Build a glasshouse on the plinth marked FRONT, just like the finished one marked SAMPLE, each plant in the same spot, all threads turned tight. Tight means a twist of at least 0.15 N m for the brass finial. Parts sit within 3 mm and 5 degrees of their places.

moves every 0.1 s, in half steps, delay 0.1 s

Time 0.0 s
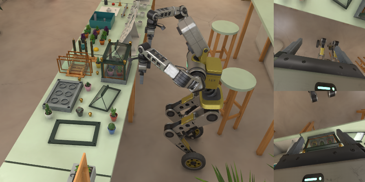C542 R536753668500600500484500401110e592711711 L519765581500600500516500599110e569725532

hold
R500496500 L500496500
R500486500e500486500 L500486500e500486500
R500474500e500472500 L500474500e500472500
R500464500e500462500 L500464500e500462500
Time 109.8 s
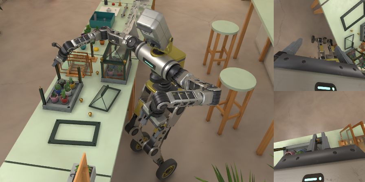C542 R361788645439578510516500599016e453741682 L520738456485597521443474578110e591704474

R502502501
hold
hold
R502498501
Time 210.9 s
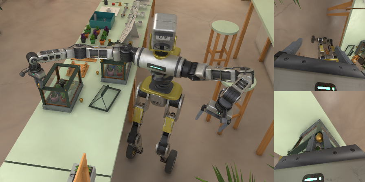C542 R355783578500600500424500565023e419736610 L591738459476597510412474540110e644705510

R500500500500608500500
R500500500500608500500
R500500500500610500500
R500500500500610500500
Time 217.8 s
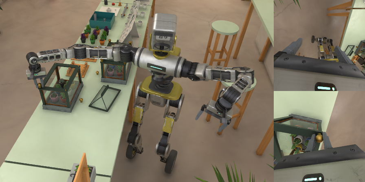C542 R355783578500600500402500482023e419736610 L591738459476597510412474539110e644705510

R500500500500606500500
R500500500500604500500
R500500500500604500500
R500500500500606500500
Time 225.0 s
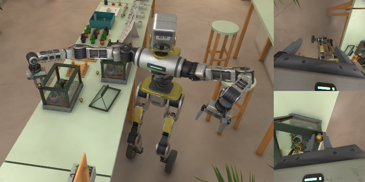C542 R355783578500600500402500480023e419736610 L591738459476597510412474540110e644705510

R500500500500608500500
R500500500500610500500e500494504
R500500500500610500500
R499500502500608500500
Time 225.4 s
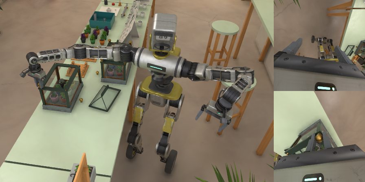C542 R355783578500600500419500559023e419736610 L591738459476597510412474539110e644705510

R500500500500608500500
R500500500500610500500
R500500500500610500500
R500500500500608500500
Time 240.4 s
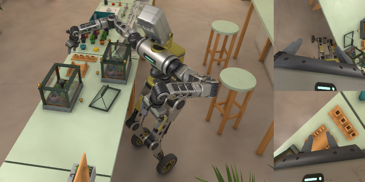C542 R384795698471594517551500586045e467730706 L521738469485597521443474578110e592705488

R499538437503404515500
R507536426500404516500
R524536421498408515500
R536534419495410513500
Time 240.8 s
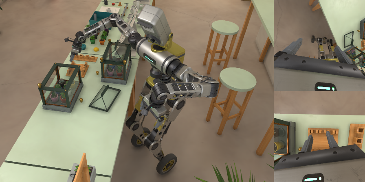C542 R384803683456590492481500598045e472728709 L521738469485597521443474578110e592705488

R546532423493414512500
R557532424491418511500e509516508
R563534432492424509500e508522507
R562536443492432507500
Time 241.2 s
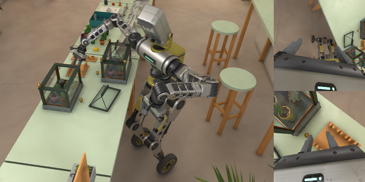C542 R396811666464585461427500568045e474729710 L521738469485597521443474578110e592705488

R550534460494450503500
R530526476496472503500
R515516490497486501500
hold
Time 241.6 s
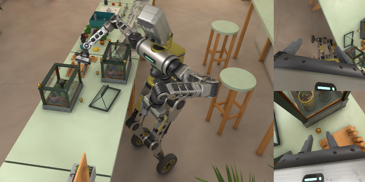C542 R405817659476582448409500542045e474732710 L521738469485597521443474578110e592705488

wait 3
R500500500
hold
hold
R497506496
R496514491
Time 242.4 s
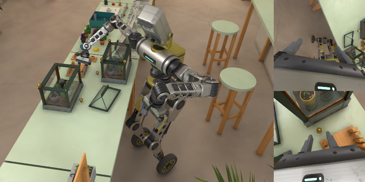C542 R405818659476582448409500541045e473732710 L521738469485597521443474578110e592705488

R494526483
R490536476502498501500
R490538476
R491532479500500500500
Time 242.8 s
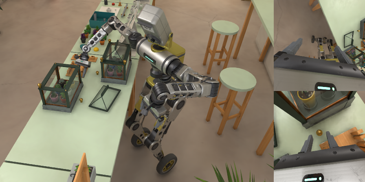C542 R403823655477582448409500541045e469734707 L521738469485597521443474578110e592705488

R493522487
R497512494
hold
hold
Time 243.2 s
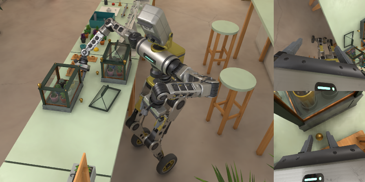C542 R402828652477582448409500541045e464736704 L521738469485597521443474578110e592705488

R500500500500500500460
R500500500500500500460
R500500500500500500463
hold
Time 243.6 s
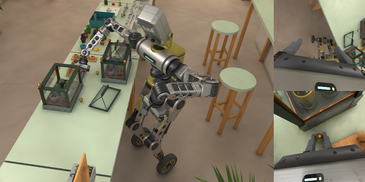C542 R402828652477582448409500541023e464736704 L521738469485597521443474578110e592705488

hold
hold
R500492500
R500480500
R500458500
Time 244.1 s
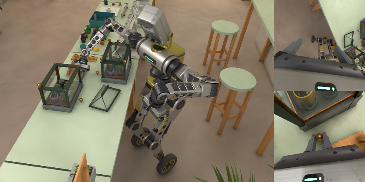C542 R402827652477582448409500541023e464736704 L521738469485597521443474578110e592705488

R500436496500498500500
R501410494500496500500
R502392492500494500500
R502382492500492500500e535492520
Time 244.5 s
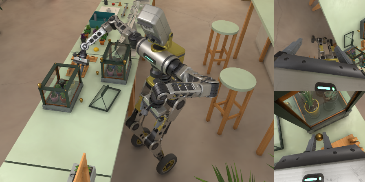C542 R402811651477582448408499539023e471733708 L521738469485597521443474578110e592705488

R502380488498488499500e524502514
R506384478498476499500
R510392466500464500500
R515414453500444500500
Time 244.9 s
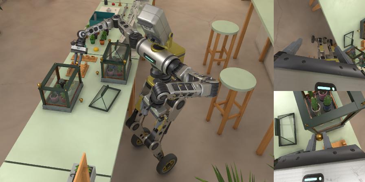C542 R403785648485582445403499526023e476732711 L521738470485597521443474578110e592704488

R521438447500428500500
R519472453501428498500
R515498465500440500500
R512514479498462499500
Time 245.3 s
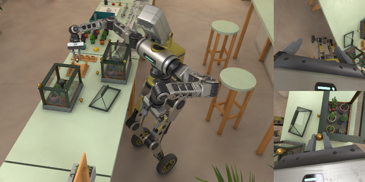C542 R407774638513582445403500477023e465733704 L521738469485597521443474578110e592704488

R505518491498482499500
R501512498
hold
hold
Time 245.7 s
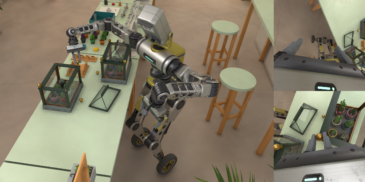C542 R408777636520582446407500464023e460733700 L521738469485597521443474578110e592704488

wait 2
R500502500
R500506500
R500510500
R500510500
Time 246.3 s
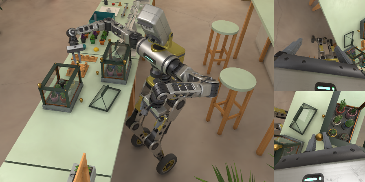C542 R408778636520582446406500465023e460733701 L521738469485597521443474578110e592704488

R500510500
R500510500
R500510500
R500508500
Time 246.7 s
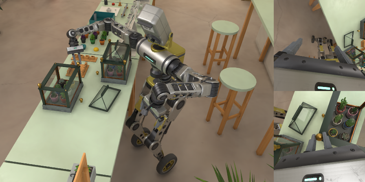C542 R408780636520582446406500465023e460734701 L521738469485597521443474578110e592704488

R500506500
hold
hold
R500500500
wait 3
R500500500500500500510
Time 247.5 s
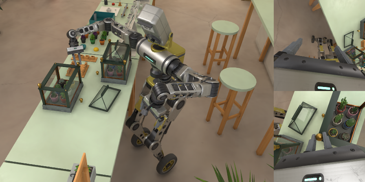C542 R408781636520582446406500465023e460734701 L521738469485597521443474578110e592705488

hold
hold
hold
R500502500502500501500
R499504502508500502500
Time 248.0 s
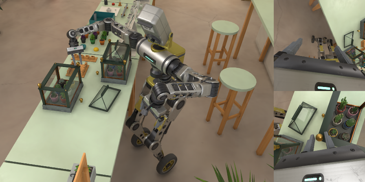C542 R408781636520582446406500465033e460734701 L521738469485597521443474578110e592704488

R499506502513500505500
R500506500523500508500
R499504502528500511500
R499504502533500511500
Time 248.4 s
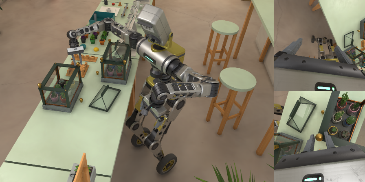C542 R408782636517588455406500465033e459734700 L521738470485597521443474578110e592704488

R498504503534500512500
R498502503534500512500
R500502504533500511500
R500502504530500512500
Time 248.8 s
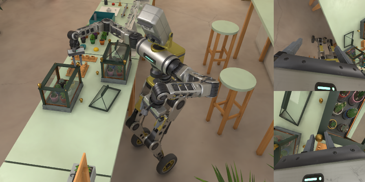C542 R408783637508597478406500465033e456734697 L521738469485597521443474578110e592704488

R499500502526500510500
R499500502521500507500
R500500500513500505500
hold
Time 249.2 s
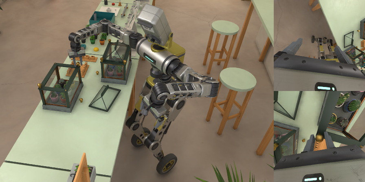C542 R407783637501600498406500465033e453734694 L521738469485597521443474578110e592704488

R500500500
R500500500500498500482
hold
R500500500
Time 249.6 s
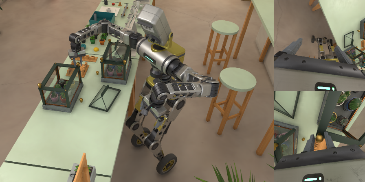C542 R407783637499600500407500465025e453734693 L521738469485597521443474578110e592704488

hold
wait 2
R500500500500546500500
R500500500500592500500
R500500500498608499500
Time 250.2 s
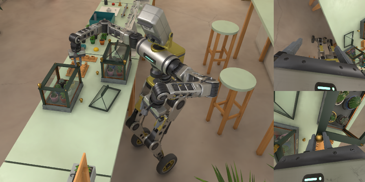C542 R407783637500600501403500477023e453734693 L521738469485597521443474578110e592704488

R500500500500610500500
R500500500500610500500
R500500500500610500500
R500500500499610502500
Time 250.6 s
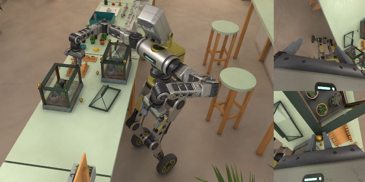C542 R407783637500600500417500556023e453734693 L521738469485597521443474578110e592704488

R500500500500610500500e501496503
R500500500500610500500
R500500500500610500500
R500500500500608500500
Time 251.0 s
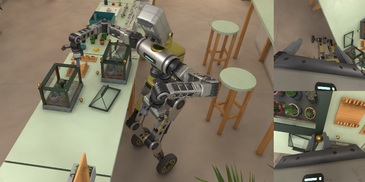C542 R407783637500600500486500599023e453734693 L521738470485597521443474578110e592704488

R500500500500608500500
R500500500500610500500
R500500500500610500500
R500500500500610500500
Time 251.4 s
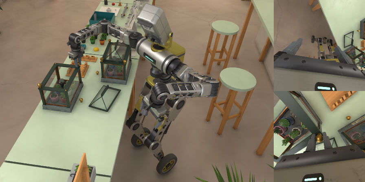C542 R407783638500600500563500578023e453734693 L521738469485597521443474578110e592704488

R500500500500610500500
R500500500500610500500e500492500 Le499500502
R500500500500602500500
R500500500500564500500
